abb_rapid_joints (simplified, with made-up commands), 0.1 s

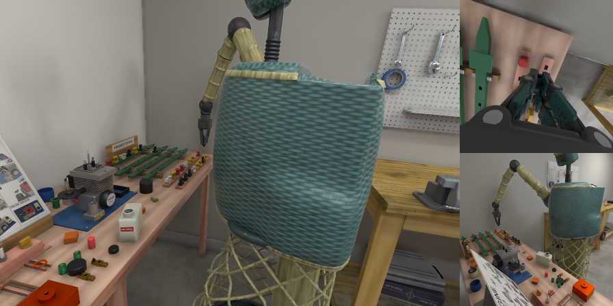R joints 145 28 -25 108 -13 -29 53, 589 -604 124, 1 0 -100, -98 -20 -1, 9. Torso joints 657. Base. Camera -151 749 529, 36 -88 -29, -91 -40 7
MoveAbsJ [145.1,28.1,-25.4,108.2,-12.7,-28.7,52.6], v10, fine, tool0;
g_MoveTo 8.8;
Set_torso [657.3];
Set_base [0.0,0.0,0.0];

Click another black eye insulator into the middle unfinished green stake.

MoveAbsJ [143.0,25.1,-21.6,105.6,-10.6,-31.2,55.0], v300, fine, tool0;
g_MoveTo 0.4;
Set_torso [656.2];
